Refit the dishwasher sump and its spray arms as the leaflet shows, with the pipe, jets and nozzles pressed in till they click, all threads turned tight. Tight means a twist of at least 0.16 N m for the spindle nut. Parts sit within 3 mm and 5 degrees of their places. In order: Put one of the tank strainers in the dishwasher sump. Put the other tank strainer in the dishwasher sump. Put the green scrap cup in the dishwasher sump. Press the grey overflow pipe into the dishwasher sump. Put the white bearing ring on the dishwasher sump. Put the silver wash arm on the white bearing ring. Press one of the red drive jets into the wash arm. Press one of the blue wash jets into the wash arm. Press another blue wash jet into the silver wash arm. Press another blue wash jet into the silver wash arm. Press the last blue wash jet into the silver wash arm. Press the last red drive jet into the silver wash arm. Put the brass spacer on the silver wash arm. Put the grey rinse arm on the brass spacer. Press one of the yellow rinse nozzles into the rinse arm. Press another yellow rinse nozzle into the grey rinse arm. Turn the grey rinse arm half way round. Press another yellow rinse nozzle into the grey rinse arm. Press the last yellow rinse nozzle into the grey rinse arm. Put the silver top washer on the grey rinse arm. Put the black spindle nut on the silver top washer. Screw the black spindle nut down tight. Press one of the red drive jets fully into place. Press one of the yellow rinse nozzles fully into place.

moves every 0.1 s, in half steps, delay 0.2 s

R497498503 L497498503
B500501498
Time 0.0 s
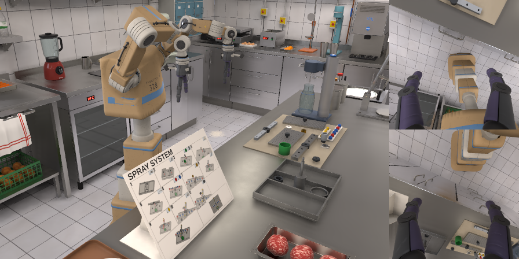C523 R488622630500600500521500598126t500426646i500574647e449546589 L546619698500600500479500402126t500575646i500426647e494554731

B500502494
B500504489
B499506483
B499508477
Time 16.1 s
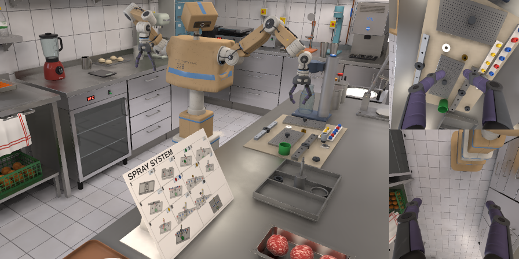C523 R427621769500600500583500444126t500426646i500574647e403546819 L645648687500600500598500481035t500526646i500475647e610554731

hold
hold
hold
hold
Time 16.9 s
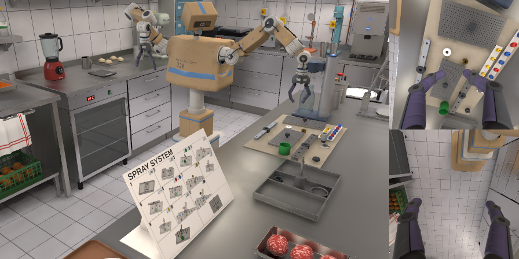C523 R426622771500600500583500444126t500426646i500574647e403546823 L645648691501600500598500481035t500526646i500475647e610554735

L568570579498502499500
L565566578498504499500
L551552563
L533532540
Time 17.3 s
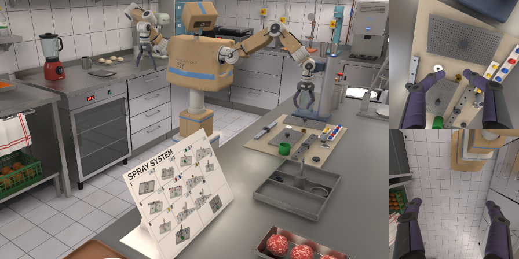C523 R427621771500600500583500444126t500426646i500574647e403546823 L658662704500600500598500480035t500526646i500475647e619562739

L516514520
hold
hold
hold
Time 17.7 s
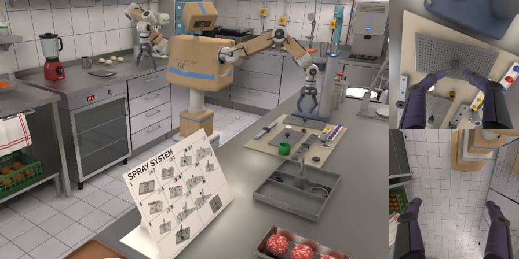C523 R427622771500600500583500444126t500426646i500574647e403546823 L666671713500600500598500479035t500526646i500475647e623568741

hold
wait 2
L500496504
hold
hold
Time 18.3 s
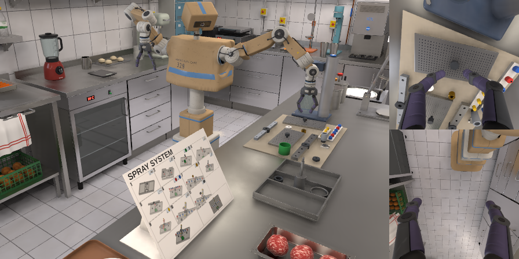C523 R427622771500600500583500444126t500426646i500574647e403546822 L666670713500600500598500479035t500526646i500475647e623568741

hold
L501512503
L502528501
L500536500
L499534502
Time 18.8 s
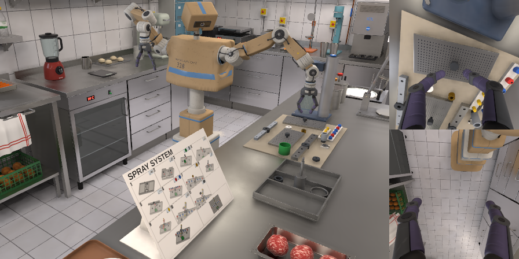C523 R427622771500600500583500444126t500426646i500574647e403546822 L666672713500600500598500479035t500526646i500475647e624568741

L498532504
L498524504
L497520501
L499516502
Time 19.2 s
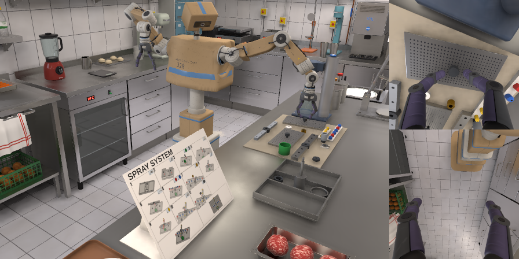C523 R427622771500600500583500444126t500426646i500574647e403546822 L666680713500600500598500479035t500526646i500475647e626574740

hold
hold
hold
hold
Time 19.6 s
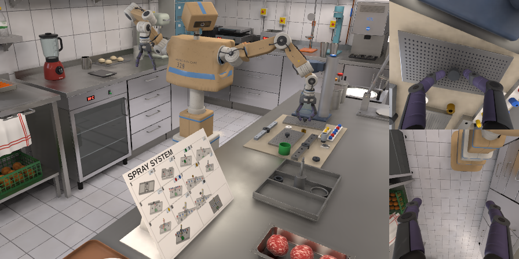C523 R427622771500600500583500444126t500426646i500574647e403546823 L666683713500600500598500479035t500526646i500475647e627576739

hold
Lt500495500i500505500
hold
Lt500495500i500505500
Lt500495500i500505500
Lt500495500i500505500
Lt500495500i500505500
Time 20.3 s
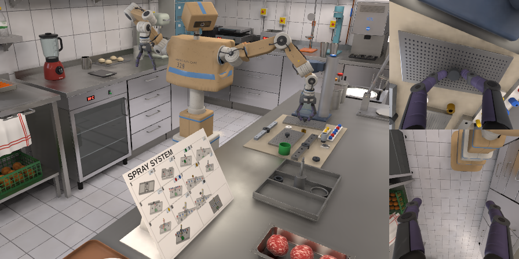C523 R427622771500600500583500444126t500426646i500574647e403546822 L666683713500600500598500479026t500521646i500479647e627576739

Lt500495498i500507498
Lt500485493i500522490
Lt500476487i500535480
L499494502t500473486i500538477
L498476499i500538477
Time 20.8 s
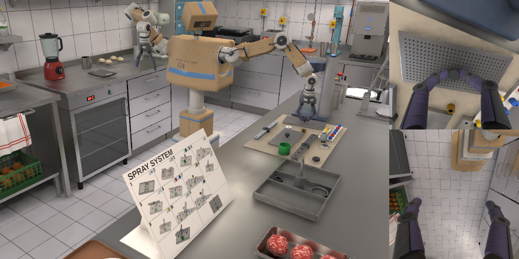C523 R427622771500600500583500444126t500426646i500574647e403546822 L666683713500600500598500479018t500517646i500483646e627576739

L497454497
L497428481500504500500
L496404463500510500500
R499498502 L492394447500512500500
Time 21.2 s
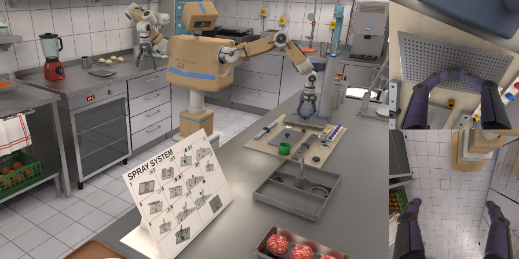C523 R427622771500600500583500444126t500426646i500574647e403546823 L666678712500600500598500479017t500516645i500483646e626574740

L490392437500514500500
L491400440500514500500
L493410449500512500500
L493432465499508502500
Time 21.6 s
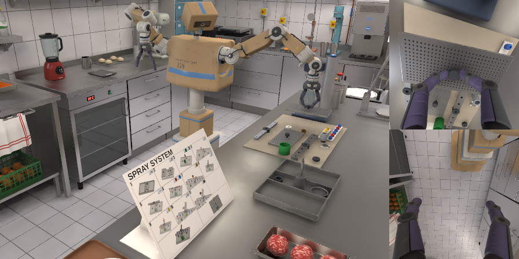C523 R427622771500600500583500444126t500426646i500574647e403546822 L664656699501600500595499469017t500516645i500483646e619564735

L495452476
L498476490499502502500
hold
hold
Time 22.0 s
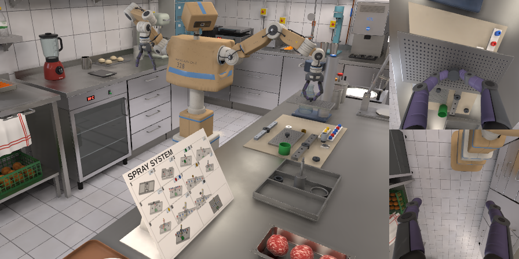C523 R427622771500600500583500444126t500426646i500574647e403546823 L663644692500600500594500465017t500516645i500483646e613561730

L498496504498500499500
hold
hold
hold
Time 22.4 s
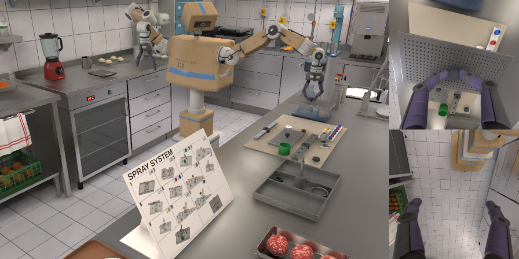C523 R427621771500600500583500444126t500426646i500574647e403546823 L663644692500600500593500464017t500516645i500483646e613561729

B502500500
B506502500
L499494502 B511504500
B516505500
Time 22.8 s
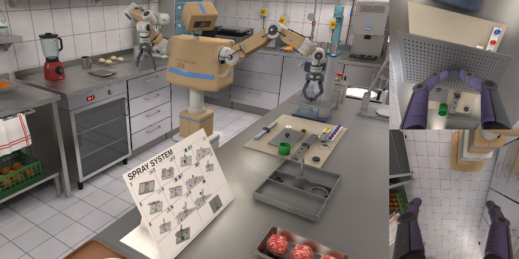C523 R427621771500600500583500444126t500426646i500574647e403546822 L663644691500600500593500464017t500516645i500483646e613560729

B520506500
B525508500
B529509500
B533511500
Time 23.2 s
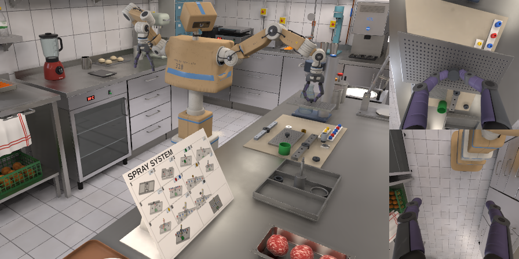C523 R424621763500600500583500444126t500426646i500574647e401546816 L661644684500600500593500464017t500516645i500483646e611561723

B537512500
B541513500
B544514500
B547515500
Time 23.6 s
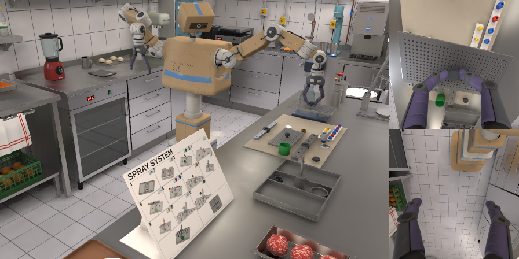C523 R420621749500600500583500444126t500426646i500574647e397546802 L657644669500600500593500464017t500516645i500483646e607561709

B548515500
B551516500
L498496504 B552516500
B554517500
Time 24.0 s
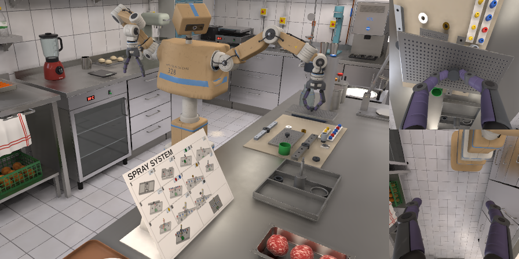C523 R414622729500600500583500444126t500426646i500574647e391546783 L650644649500600500593500464017t500516645i500483646e601561690

B554517500
B554518500
B554517500
B554517500
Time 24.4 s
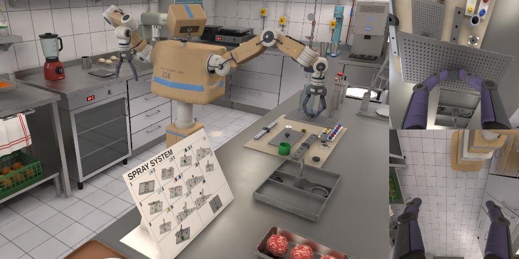C523 R407622706500600500583500444126t500426646i500574647e384546760 L643644626500600500593500464017t500516645i500483646e595561667

B553517500
B552517500
B550516500
B547515500
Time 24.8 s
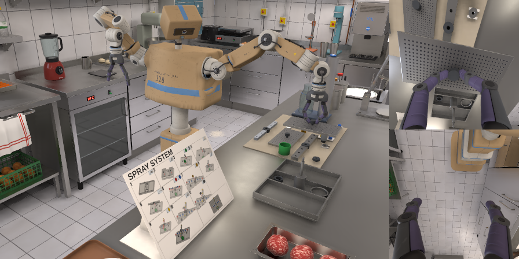C523 R400621683500600500583500444126t500426646i500574647e377546738 L637644604500600500593500464017t500516645i500483646e588560645

B545514500
B541513500
B539512500
B536511500
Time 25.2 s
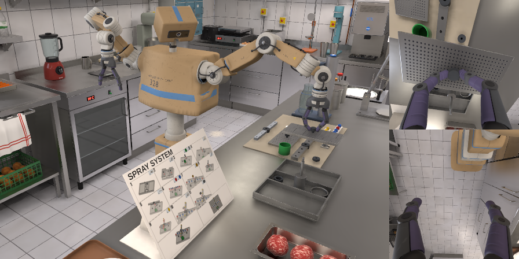C523 R394622663500600500583500444126t500426646i500574647e371546717 L631644584500600500593500464017t500516645i500483646e582560624

B532510500
B527509500
B523508500
B518506500
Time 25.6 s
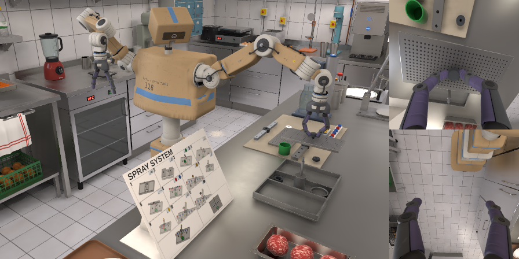C523 R390622649500600500583500444126t500426646i500574647e367546702 L626644569500600500593500464017t500516645i500483646e577560609

B514504500
B509503500
hold
hold
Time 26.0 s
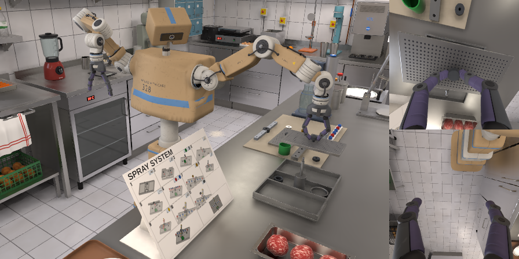C523 R388621642500600500583500444126t500426646i500574647e364546694 L624644562500600500593500464017t500516645i500483646e575560601

hold
hold
hold
hold
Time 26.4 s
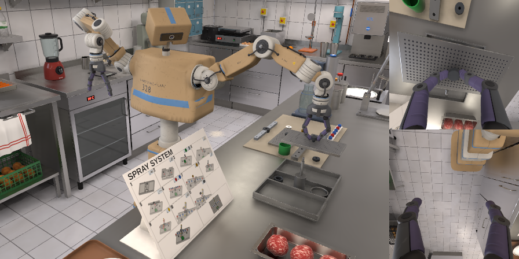C523 R388621642500600500583500444126t500426646i500574647e364546693 L624644562500600500593500464017t500516645i500483646e575560600

hold
hold
L498514504
L498536504
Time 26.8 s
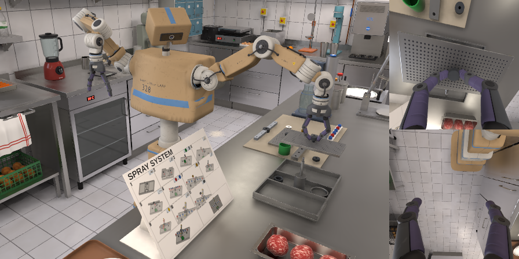C523 R388622641500600500583500444126t500426646i500574647e364546693 L624644562500600500593500464017t500516645i500483646e575561600

L497566503502502501500
L497588503
L498594504502502501500
L497590503501502503500
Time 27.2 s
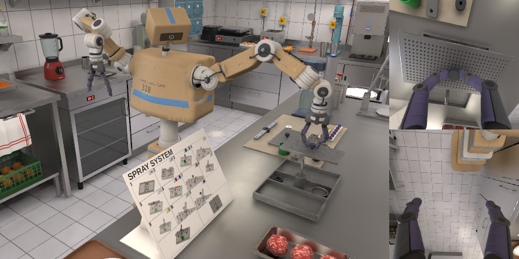C523 R388622641500600500583500444126t500426646i500574647e364546693 L624655562500600501593501464017t500516645i500483646e577564599

L498566504
L497540503500500500500
L498516504
hold
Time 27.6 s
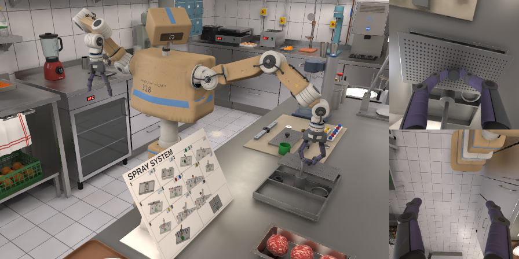C523 R388621641500600500583500444126t500426646i500574647e364546693 L624672562498600502593502463017t500516645i500483646e582575596

hold
hold
hold
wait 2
L500496504495500502500
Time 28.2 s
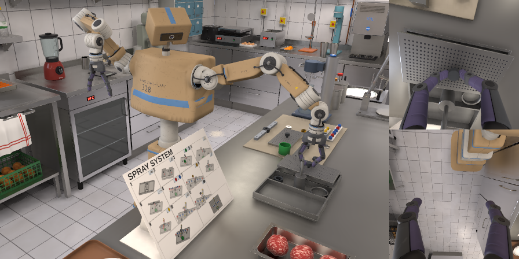C523 R388621641500600500583500444126t500426646i500574647e364546693 L624674562499600502593502463017t500516645i500483646e582577596

L500496504492500503500
L502498505489498504500
L503498503489498504500
L501502503
L498506504496500500500
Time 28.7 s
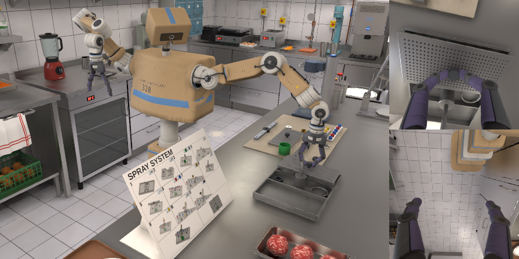C523 R388622641500600500583500444126t500426646i500574647e364546693 L624675562497600497593502463017t500516645i500483646e584577599

L497508507
L497504512
L498506510
L499510506
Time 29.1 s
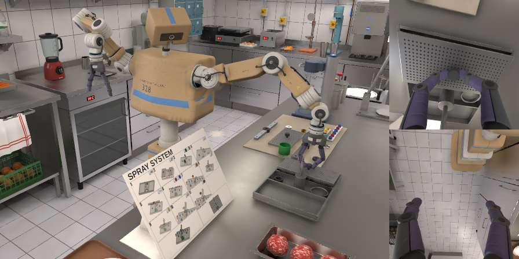C523 R388622641500600500583500444126t500426646i500574647e364546693 L624677562495600493593502464017t500516645i500483646e585578601

L498514504502500501500
L499512502503500499500
L497508501504500500500
L497504501505500498500
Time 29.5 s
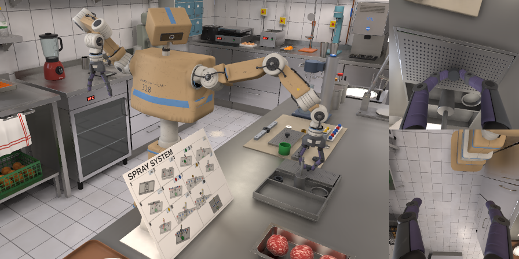C523 R388621641500600500583500444126t500426646i500574647e364546693 L624679563495600494593502464017t500517645i500483646e586579601

L497502501505500498500
L499502502505500498500
L498500499504500500500
L498500499506500501500
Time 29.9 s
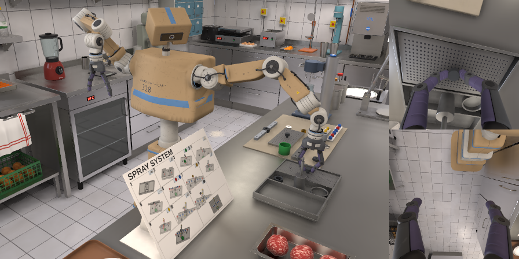C523 R388622641500600500583500444126t500426646i500574647e364546693 L624682563496600498593502464017t500516645i500483646e585581598

L499500502504500500500
L499498502
hold
hold
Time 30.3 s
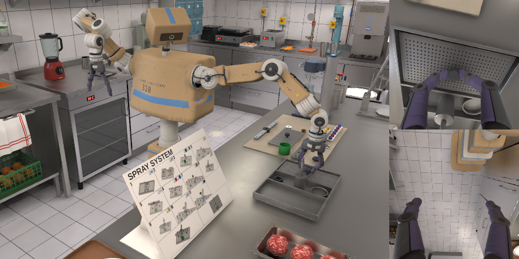C523 R388622641500600500583500444126t500426646i500574647e364546693 L624682562497600501593503464017t500516645i500483646e584583595

L499500502t500487495i500522491
Lt500501500i500501500
Lt500502500i500498500
Lt500504500i500497500
L499498502t500507500i500494500
Lt500508501i500493500
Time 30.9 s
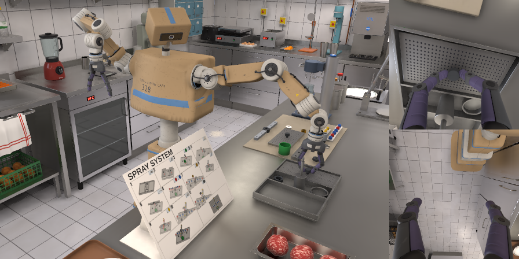C523 R388622641500600500583500444126t500426646i500574647e364546693 L624682562497600501593503464021t500518645i500481647e584583595

Lt500505501i500495500
Li500498500
hold
hold
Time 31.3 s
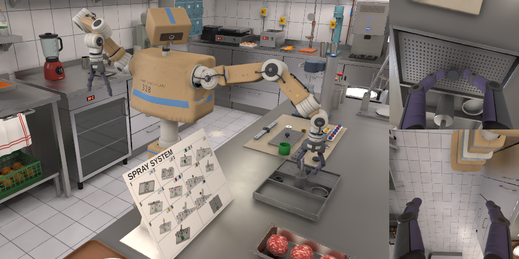C523 R388622641500600500583500444126t500426646i500574647e364546693 L624683562497600501593503464035t500526646i500474647e584583595

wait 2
L498486504
L498466504
L499452523503502497500
L500450556509504493500
L500460591515506489500
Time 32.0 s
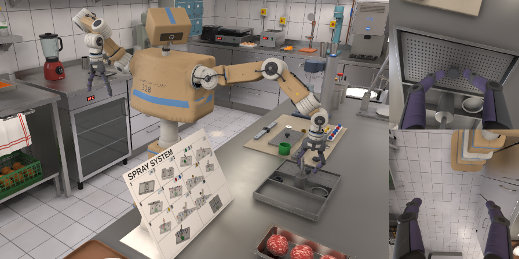C523 R388621641500600500583500444126t500426646i500574647e364546693 L624680562497600501593503464035t500526646i500474647e584581596

L500476617519508486500
L499490630522510485500
L498494632524512484500
L498494632526512485500
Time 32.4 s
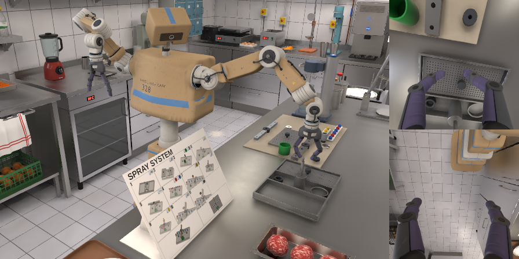C523 R388622641500600500583500444126t500426646i500574647e364546693 L624673579505599511592500460035t500526646i500474647e581569601

L498494632526510485500
L498494632526510485500
L499494630526510485500
L499496630527508488500
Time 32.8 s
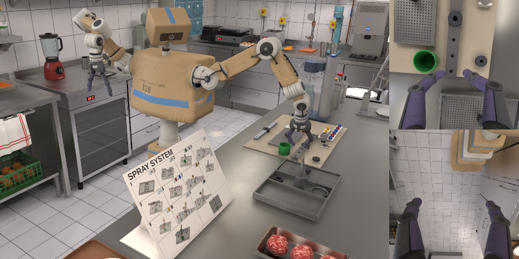C523 R388622641500600500583500444126t500426646i500574647e364546693 L625672607518595526588497452035t500526646i500474647e578562605

L500496633527508488500
L499496626525508487500
L499496615523508488500
L499496593519506491500
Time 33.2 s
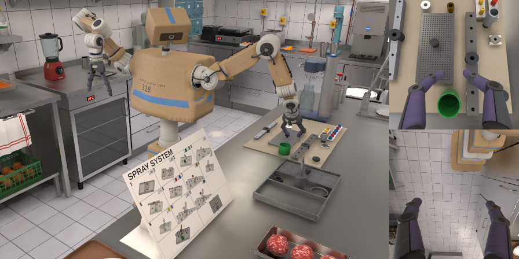C523 R388622641500600500583500444126t500426646i500574647e364546693 L625671634529586542584498446035t500526646i500474647e578561606

L498496565514504493500
L499496539
hold
L499498506503500499500
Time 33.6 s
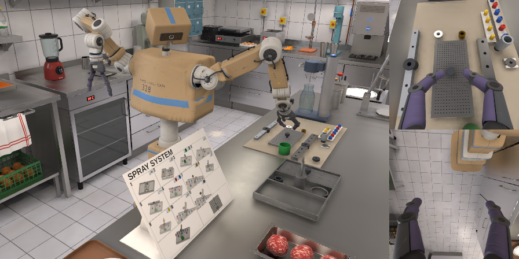C523 R388621641500600500583500444126t500426646i500574647e364546693 L625671654537578551582500442035t500526646i500474647e581565605

L499498502
L499498502500500500500
hold
hold
